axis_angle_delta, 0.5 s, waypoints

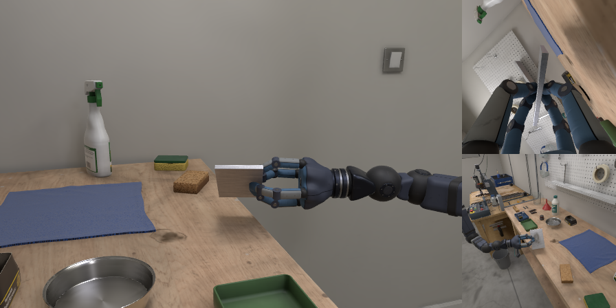R 382 -256 976, 95 -32 -1, 31 94 -16, 6, tips 0 -11 144, 9 3 144, 1 10 145, -9 -4 144. Base. Camera 668 499 1241, -29 -93 -25, -96 30 0

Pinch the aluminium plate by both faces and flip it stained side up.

position: -3.5 1.1 -4.6; rotation: -0.95 0.30 0.00 26.5; gripper: 0.0; thumb: 0.0 2.5 -1.9; index: -3.7 -1.5 -3.3; middle: -0.2 -3.8 -3.3; ring: 3.5 2.0 -3.1
base: 0.0 0.0 0.0
